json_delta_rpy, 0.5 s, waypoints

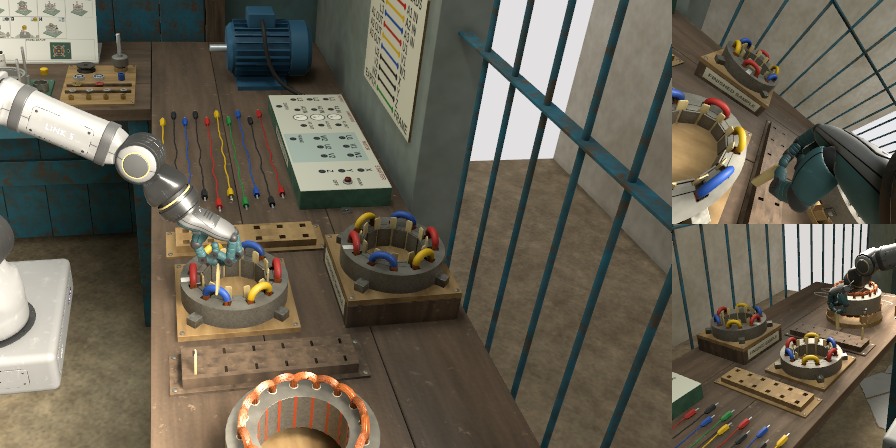R 443 -102 949, 3 -3 -100, 93 -36 4, 0, tips 15 32 90, 16 44 91, 6 37 54. Base. Camera 373 -1055 1637, 22 82 -53, 97 -21 7

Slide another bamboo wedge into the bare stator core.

{"arm": {"position": {"x": -6.8, "y": 118.4, "z": -1.5}, "rotation": {"roll": -0.7, "pitch": -1.8, "yaw": -20.3}, "thumb": {"thumb_x": 1.0, "thumb_y": 5.7, "thumb_z": -3.1}, "index": {"index_x": 0.8, "index_y": -4.6, "index_z": -2.4}, "middle": {"middle_x": 0.0, "middle_y": 0.8, "middle_z": -0.6}}, "base": {"forward": -0.2, "left": 0.0, "turn_left": 0.0}}
